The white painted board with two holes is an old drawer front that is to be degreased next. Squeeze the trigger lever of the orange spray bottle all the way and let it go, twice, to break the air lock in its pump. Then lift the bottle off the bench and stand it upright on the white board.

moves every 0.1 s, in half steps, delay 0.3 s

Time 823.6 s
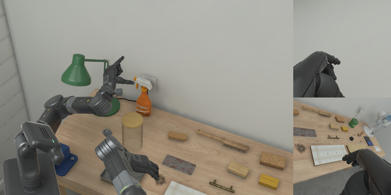C539 R500778476500600500594500534096t515488623i521606624m504606625r487607622l472604602e502726392 L490748597562523575547566441072t515512623i515394624m506456575r490460566l479461560e414794581

L537516572456480478500
L523520568453482482500
L510524562451484483500
L500532556448486484500e536480486
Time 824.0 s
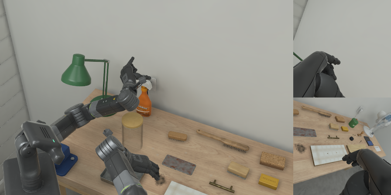C539 R500779476500600500594500534096t515488623i521606624m504606625r487607622l472604602e502725392 L500753610553530579567543439072t515512623i515394624m506456575r490460566l479461560e429797576

L489540549448488484500e523482492
L478554544448488484500e512492495
L471562535450490485500e502502499
L463568526454492488500e492514500
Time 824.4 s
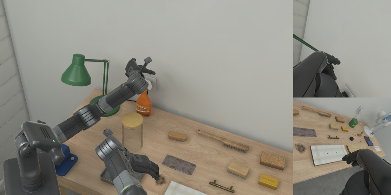C539 R500779476500600500594500534096t515488623i521606624m504606625r487607622l472604602e502725392 L502760623549550571577513438072t515512623i515394624m506456575r490460566l479461560e441794571

L457574518458492487500e509538484
L459568511464492489500e530550463
L467560505471494493500e536548459
L477538501482496497500e525528472
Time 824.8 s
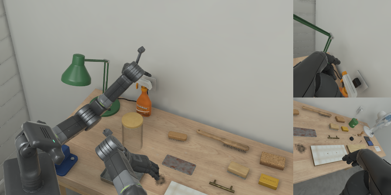C539 R500778476500600500594500534096t515488623i521606624m504606625r487607622l472604602e502725392 L495776630551568552581482445072t515512623i515394624m506456575r490460566l479461560e442796569

Le510512486
hold
hold
hold
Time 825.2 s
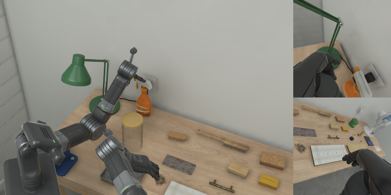C539 R501779476500600500594500534096t515488623i521606624m504606625r487607622l472604602e502726392 L491786630553573543582471450072t515512623i515394624m506456575r490460566l479461560e447803564

hold
hold
L499494496
L498492493
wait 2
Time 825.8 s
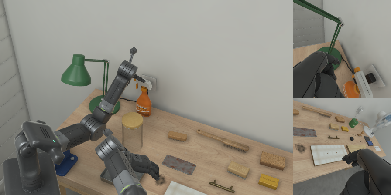C539 R500778476500600500594500534096t515488623i521606624m504606625r487607622l472604602e502725392 L491786631552573544582471450072t515512623i515394624m506456575r490460566l479461560e447803563

hold
L507510504
L517522513
L527536523501498498500
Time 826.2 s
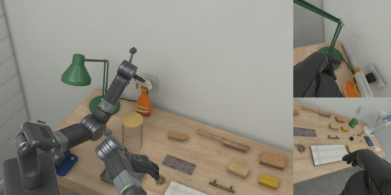C539 R500778476500600500594500534096t515488623i521606624m504606625r487607622l472604602e502725392 L490785630552573544582471450072t515512623i515394624m506456575r490460566l479461560e447803563

L531542528501496498500
L533546529
L534544527
L529538521
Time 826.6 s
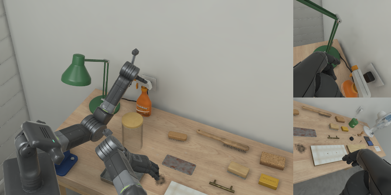C539 R500778476500600500594500534096t515488623i521606624m504606625r487607622l472604602e502725392 L495791634552573544582471451072t515512623i515394624m506456575r490460566l479461560e449803562

L522530517
L515520513
L510512507
L504504501
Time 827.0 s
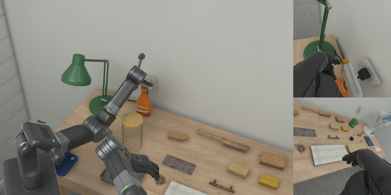C539 R500778476500600500594500534096t515488623i521606624m504606625r487607622l472604602e502725392 L501800640552573545583471452072t515512623i515394624m506456575r490460566l479461560e450803561

hold
L499498498
hold
hold
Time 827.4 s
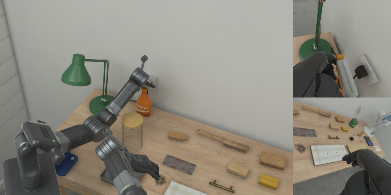C539 R500778476500600500594500534096t515488623i521606624m504606625r487607622l472604602e502725392 L503803641552573545582471452072t515512623i515394624m506456575r490460566l479461560e451802561

Lt500495501i500504501
hold
Lt500496501i500505501
Lt500493501i500508501
Lt500494500
Li500501500
Lt500487502i500516502m500500498r500500499l500500499
Lt501472502i501533501m500500497r500500497l501500497
Lt502458498i503547496m500500497
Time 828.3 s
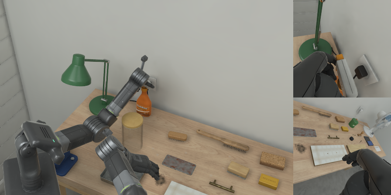C539 R500778476500600500594500534096t515488623i521606624m504606625r487607622l472604602e502725392 L503803642552573545583471452059t515503624i516402625m506456575r490460566l479461560e451802561

Lm500500497r500500497l501500497
L496496499500500500500t500461495i504539494m500500497r500500497l501500498
Li503540493m500500497l500500498
Lt499462495m500500497r500500497l500500498
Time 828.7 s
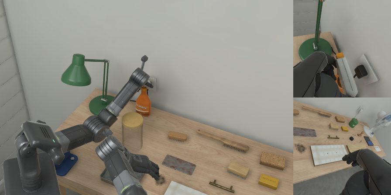C539 R500778476500600500594500534096t515488623i521606624m504606625r487607622l472604602e502725392 L504803641552573544582470452047t517496626i515411627m506456571r490460563l479461557e451802561

Lm500500497l500500498
Lm500500497r500499497l500499498
hold
Lm500500497r500499498l500499498
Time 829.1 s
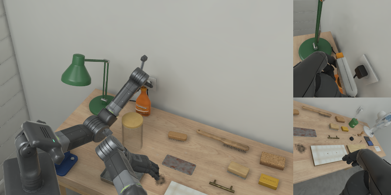C539 R500778476500600500594500534096t515488623i521606624m504606625r487607622l472604602e502725392 L503803641553573544582470452047t516495626i514410626m506456567r490460560l479460554e451802561

hold
L497496497
Lt499462495m500499499r500499499l500499499
hold
hold
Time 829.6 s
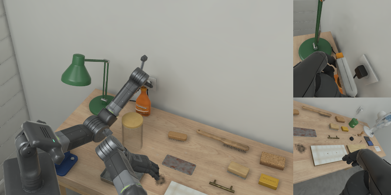C539 R500778476500600500594500534096t515488623i521606624m504606625r487607622l472604602e502725392 L503803641553573544582470452047t516495626i514410626m506456564r490459557l478459552e451802561

Lt499481500i502521500
Lt501500500i501500500m500501500r500501500l500501500
Lt500501500i500499500
Lt500501500i500500501
Lt501499501i499504501
Lt501499501i499505501
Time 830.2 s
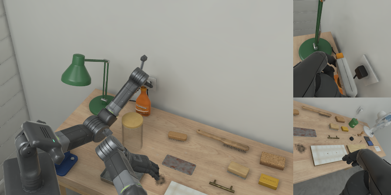C539 R500778476500600500594500534096t515488623i521606624m504606625r487607622l472604602e502725392 L503803642552573545582470452056t515500625i515403625m506456563r490459557l478459551e451802561

Lt500506500i499499500m500500504r500500503l501500501
Lt500508498i499497499m500501507r500501504l501501505
L499498498t500508498i500496499m500501507r500500507
Lt500505498i500497499m500500506l500501503
Lt500503499i500496499m500500504l500500502
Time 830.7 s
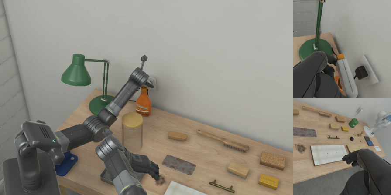C539 R500778476500600500594500534096t515488623i521606624m504606625r487607622l472604602e502725392 L503803641552573545582471452063t515506625i515399625m506456565r490460558l478459552e451802561

Lt499500500m500500503r500500502l500500502
Li501500500m500500502r500500502
Lt500498501l500500502
L499496498
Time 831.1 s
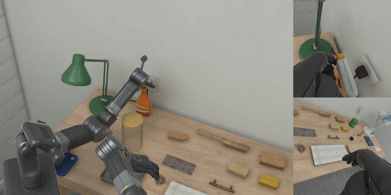C539 R500778476500600500594500534096t515488623i521606624m504606625r487607622l472604602e502725392 L503803641552573544582470452071t515512623i515395624m506457573r490460564l478460556e451802561

Lt501498500i500507501l501501502
Lt500495501i499509501
Lt500493501i499508501
Lt500489503i500509502
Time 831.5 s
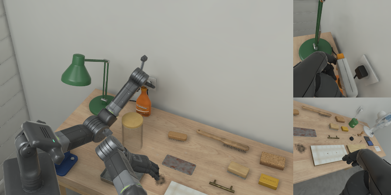C539 R500778476500600500594500534096t515488623i521606624m504606625r487607622l472604602e502725392 L503803641552573544582470452070t515511623i516396624m506457574r490460566l478460559e451802561

Lt501473505i501526503m500500497r500500498l500500498
Lt501458504i502543500r500500497
Lt501457501i503547497m500500497l501500497
Lt499462498i503543495m500500497r500500497
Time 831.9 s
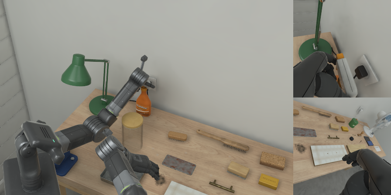C539 R500778476500600500594500534096t515488623i521606624m504606625r487607622l472604602e502725392 L503803641552573545582470452065t515508624i515400625m506457574r491460566l479461560e451802561

Li504542495m500500497r499500497l501499497
Lt498468498i504543495m500500497
Lm500500497r500500497l500500498
Lm500500497l500500498
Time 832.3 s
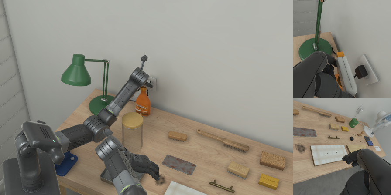C539 R500778476500600500594500534096t515488623i521606624m504606625r487607622l472604602e502725392 L503803641552573544582470452047t517494627i514408627m506457570r491460563l480461557e451802561

L499496498t499484500i501522500m500500499r500500499l500500499
Lt501500500i499500500m500500502r500500501l500500501
Lt500501500i500499500
Li500500501
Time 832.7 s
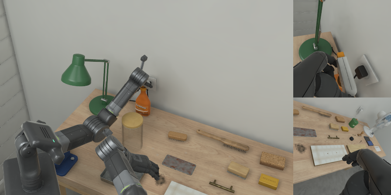C539 R500778476500600500594500534096t515488623i521606624m504606625r487607622l472604602e502725392 L503803641552573544582470452047t516495627i515409627m506457566r490460559l479461554e451802561

Lt501499501i500504502
Lt501499501i499505502
Lt501499501
Lt502496501i499507502
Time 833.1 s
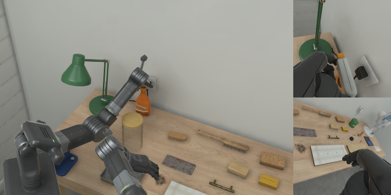C539 R500778476500600500594500534096t515488623i521606624m504606625r487607622l472604602e502725392 L503803642552573545583471452057t515500626i516399625m506457568r490460560l479461555e451802561

Lt502495501i499508502
Lt501495501i499508502
Lt501494501i499509502
Lt501494501i499510502
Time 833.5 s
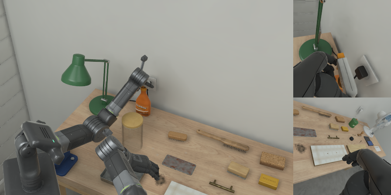C539 R500778476500600500594500534096t515488623i521606624m504606625r487607622l472604602e502725392 L503803641552573545583471452060t516503626i515399625m506457568r490460560l479461555e451802561

Lt501493501i499511502
hold
Lt500501500i499504501m500500503r500500502l500500502
Lt500505499i500501501m500500504r499499503
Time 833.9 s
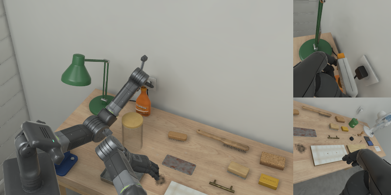C539 R500778476500600500594500534096t515488623i521606624m504606625r487607622l472604602e502725392 L503803642552573545583471452058t516502626i515400626m506457568r490460560l479461555e451802561

Lt499508498i500501500m500500504r499499503
Lt499507498i500499500m500500503r500500502l500500502
Lt499506498r500500502
Lt500504498i500496498r500500502l500500502
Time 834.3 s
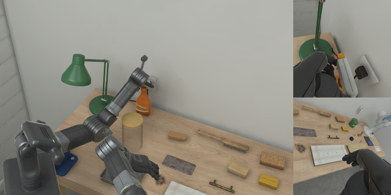C539 R500778476500600500594500534096t515488623i521606624m504606625r487607622l472604602e502725392 L503803641552573545583471452062t516505625i515399625m506457571r490460562l479461556e451802561

Lt500502499i500496498m500500501r500500502
Lt500501500i500495498l501500501
Lt500499501i500494498
Li500494498
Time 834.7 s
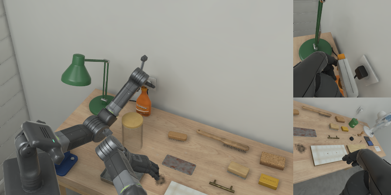C539 R500778476500600500594500534096t515488623i521606624m504606625r487607622l472604602e502725392 L503803642552573545582471452070t515513623i515399625m506457574r490459565l478461559e451802561

Li500495498
Li500498499
Li500499500
Li500499500
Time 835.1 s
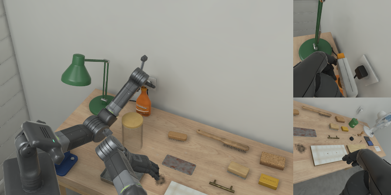C539 R500778476500600500594500534096t515488623i521606624m504606625r487607622l472604602e502725392 L503803641552573544582470452072t515513623i515395624m506457574r490460566l479461559e451802561

hold
hold
L488484490
L479468481
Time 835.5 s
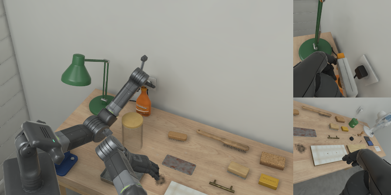C539 R500778476500600500594500534096t515488623i521606624m504606625r487607622l472604602e502725392 L503803641552573544582470452071t515512623i515395624m506457574r490460566l479461559e451802561

L469448472501504502500
L466436469500510506500
L470440476502526515500
L478452483502542521500
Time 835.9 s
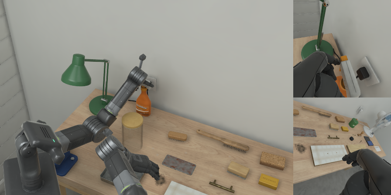C539 R500778476500600500594500534096t515488623i521606624m504606625r487607622l472604602e502725392 L501799639552573544582471451071t515512623i515395624m506457574r490460566l479461559e450803561

L486464492503550526500
L493470496504552526500
L496474499504552526500
L498478499504550526500
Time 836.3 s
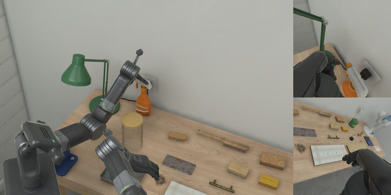C539 R500778476500600500594500534096t515488623i521606624m504606625r487607622l472604602e502725392 L495789635552578534573480435071t515512623i515395624m506457574r490460566l479461559e447802564

L502482501504552528500
L505486504504552528500
L508488507503552526500
L510492507503550526500
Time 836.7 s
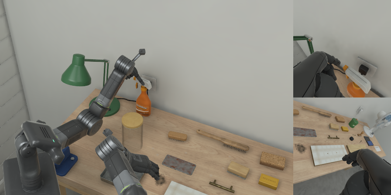C539 R500778476500600500594500534096t515488623i521606624m504606625r487607622l472604602e502725392 L494785635545587519548494412071t515512623i515395624m506457574r490460566l479461559e443799568

L514494508504552526500
L515498511504550526500
L519502514504550526500
L521506515504550526500
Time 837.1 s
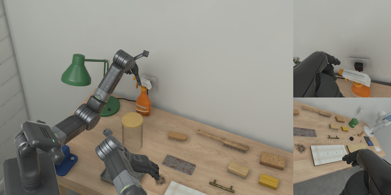C539 R500778476500600500594500534096t515488623i521606624m504606625r487607622l472604602e502726392 L496784636531595506513502401071t515512623i515395624m506457574r490460566l479461559e441794571

L523508515504550526500
L524510516503550524500
L521508513502540520500
L516506509504528514500
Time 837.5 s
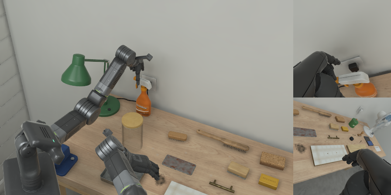C539 R500778476500600500594500534096t515488623i521606624m504606625r487607622l472604602e502726392 L500786640511599500472503404071t515512623i515395624m506457574r490460566l479461559e442784572

L507502504504514507500
hold
hold
hold
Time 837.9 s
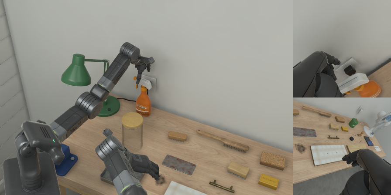C539 R500778476500600500594500534096t515488623i521606624m504606625r487607622l472604602e502725392 L503788642500600500453500412071t515512623i515395624m506457574r490460566l479461559e444777571

L501510496t500495501i500505501
L502524494t500490501i500511501
L502534494t500487501i500512501
L499532496t500487500i500509499
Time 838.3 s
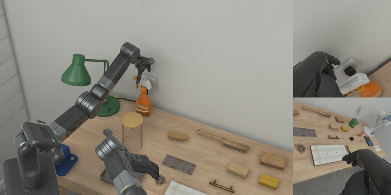C539 R500778476500600500594500534096t515488623i521606624m504606625r487607622l472604602e502725392 L503788642500600500452500412071t515512623i515396624m506457574r490460566l479461559e444777571

L499524496t499488500i500509499
L499514498t499488500i500511500
L499506498t500487500i500513500
L499500498t500489500i500512500
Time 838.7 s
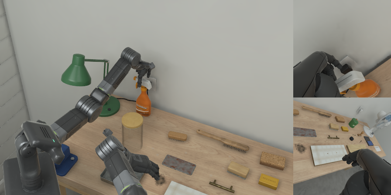C539 R500778476500600500594500534096t515488623i521606624m504606625r487607622l472604602e502726392 L504796642500600500452500412045t515495624i515412625m506457574r490460566l479461559e443783571

Lt500491500i500505500
Lt500499500i500504500
Lt500498500
Lt500497499i500506499
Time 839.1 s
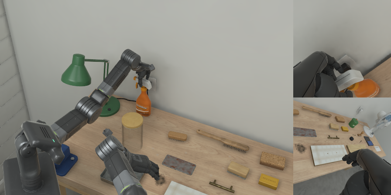C539 R500778476500600500594500534096t515488623i521606624m504606625r487607622l472604602e502725392 L504797642500600500452500412026t515482624i515425625m506457574r490460566l479461559e443784571

Lt500499500i500502500
Lt500496500i500504500
hold
Lt500496500i500504500
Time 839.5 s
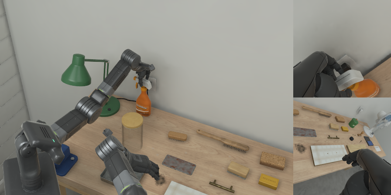C539 R500778476500600500594500534096t515488623i521606624m504606625r487607622l472604602e502725392 L504797642500600500452500412020t515478624i515430625m506457574r490460566l479461559e443784571

Lt500496500i500504500
Lt500496500i500504500
Lt500496500i500504500
Lt500496500i500505500
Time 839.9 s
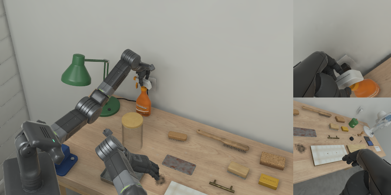C539 R500778476500600500594500534096t515488623i521606624m504606625r487607622l472604602e502725392 L504797642500600500452500412016t515475624i515432625m506457574r490460566l479461559e443784571

Lt500496500i500499500
Lt501491497i501510497m500500499r500500499
Lt502476491i504525490m500500497r500500497l500500498
Lt504464483i507537481
Lt504463482i507537480m500500497r500500497l501500497
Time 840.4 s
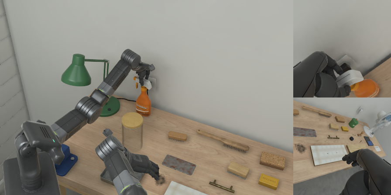C539 R500778476500600500594500534096t515488623i521606624m504606625r487607622l472604602e502725392 L504797642500600500452500412009t515470624i515436625m506457574r490460566l479461559e443784571

Lm500500497r500500497
Lm500500497r500500497l501499498
Li507537480m500500497r500500497l500500498
Lm500500497r500500497l500500498
R500498494 L499494496
R511498478 L500482494m500500497r500499497l500499498
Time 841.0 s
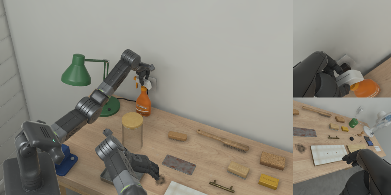C539 R500778476500600500594500534096t515488623i521606624m504606625r487607622l472604602e502725392 L504797642500600500452500412007t515469624i516437625m506457569r490460561l479461556e443784571

R523498459 L503466489
R538498438e501518434 L516438467501502498500
R546498424e499524420 L530420442501504498500m500499498r499499499l500499499
R542498431 L545420422501506498500
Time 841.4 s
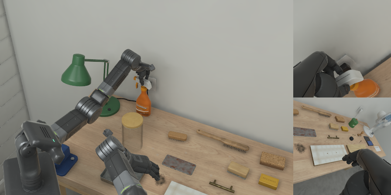C539 R501778475500600500594500534096t515488623i521606624m504606625r487607622l472604602e503726390 L504797642500600500452500412007t515469624i515437625m507456566r490460559l479460553e443784571

R530498451 L552436411500508500500
R513498477 L555456410500512500500t505464482m500499499r500499499l500499499
L557466409500514500500
R498498499 L556472406498516499500
